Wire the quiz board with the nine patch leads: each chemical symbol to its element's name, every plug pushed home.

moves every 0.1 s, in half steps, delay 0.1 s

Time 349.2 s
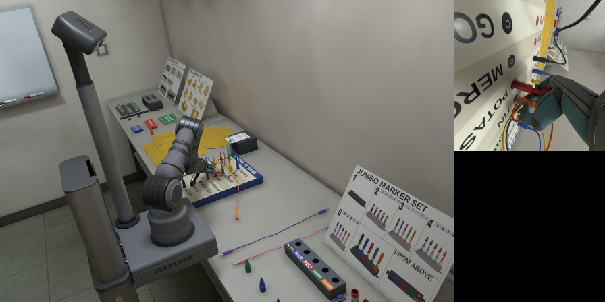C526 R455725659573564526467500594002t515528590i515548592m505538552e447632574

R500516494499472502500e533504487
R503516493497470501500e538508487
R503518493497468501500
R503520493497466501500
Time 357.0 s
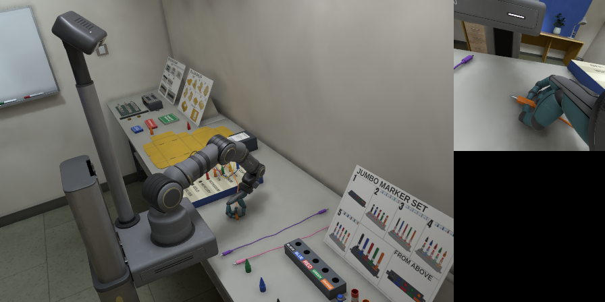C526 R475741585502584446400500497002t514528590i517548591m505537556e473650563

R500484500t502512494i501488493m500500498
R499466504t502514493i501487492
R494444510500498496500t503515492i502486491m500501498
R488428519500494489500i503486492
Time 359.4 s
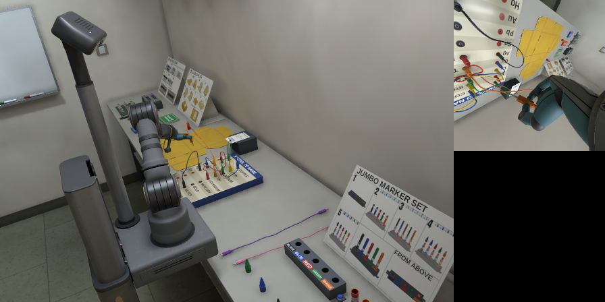C526 R433678661588537528460529587002t516528590i515547592m505538553e415608559

R467610573529490552500
R486634540513492544500
R500638517503496531500
R505632504498498521500
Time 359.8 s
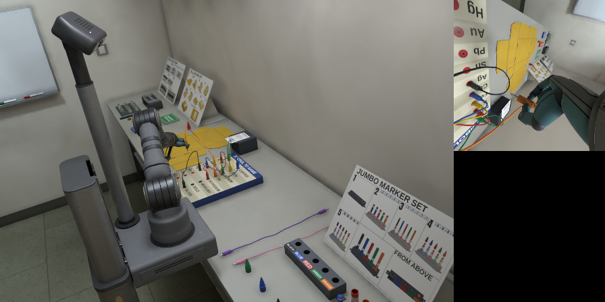C526 R427695673574553540451502587002t516528590i515547592m505538553e414618569

R506616500
R504598500e504560534
R505578498e498550525
R503560499
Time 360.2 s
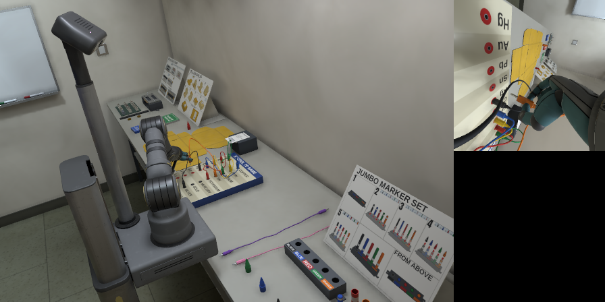C526 R427713674571559540451500587002t516528590i515547592m505538553e416628576

R503538497
hold
hold
Rt501514493i503486490
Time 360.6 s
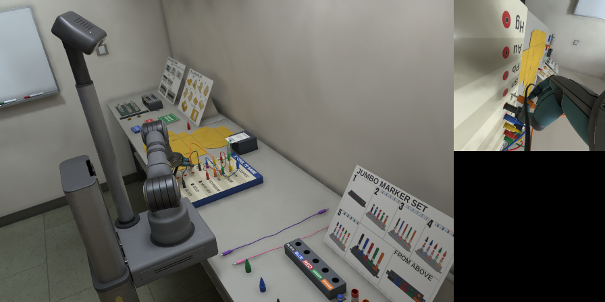C526 R427719674571559540451500587002t516528590i515547592m505538553e416633578

hold
hold
hold
hold
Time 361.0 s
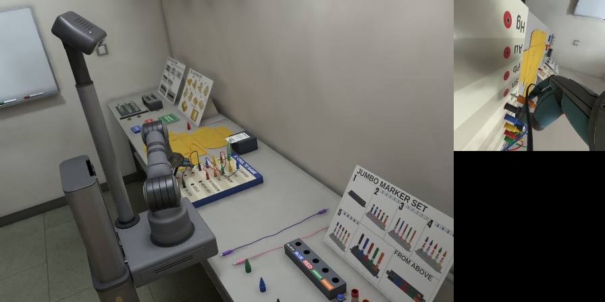C526 R427719674570559540451500587002t515528590i516547592m505538553e416633578

hold
R502504501
R504512501
R507514503
R507514505
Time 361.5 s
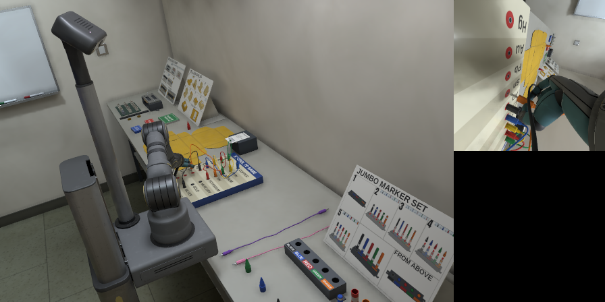C526 R427720674571559540451500587002t515528590i516547592m505538553e416634578

R506510507
R504510506
R505508504
R504506501
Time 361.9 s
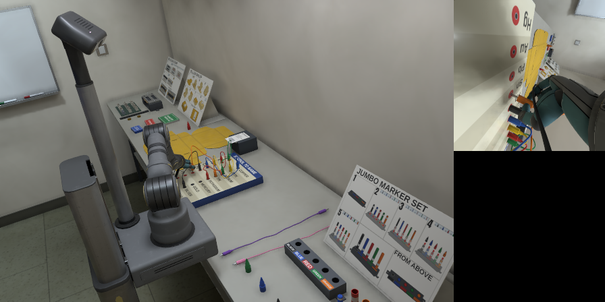C526 R428722675571559540451500587002t515528590i516547591m505538553e416636579

R503504499
hold
hold
hold
R496500494499500504500t502517491i503484489
